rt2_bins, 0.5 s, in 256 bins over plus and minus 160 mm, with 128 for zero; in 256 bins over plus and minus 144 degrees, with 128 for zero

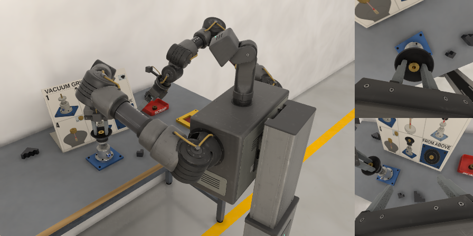R 555 -85 219, 59 22 -78, 34 -94 -1, 110. L 619 126 148, 0 0 -100, -78 -62 0, 35. Base. Camera -357 896 968, 51 -68 -53, -80 -60 0

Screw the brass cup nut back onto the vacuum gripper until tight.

0 128 128 128 128 128 128 1 128 128 128 128 128 169 173 128 128 128
